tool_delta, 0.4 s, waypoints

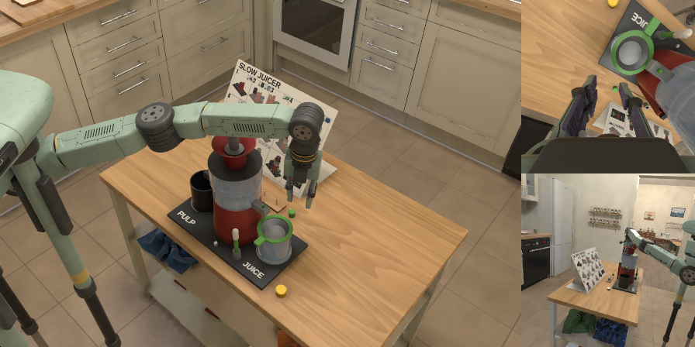R 96 891 835, 0 100 4, -98 -1 22, 37. Base. Camera 1100, 0 70 72, 100 1 0

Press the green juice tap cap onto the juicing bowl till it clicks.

R411525518502521476500 B500500500
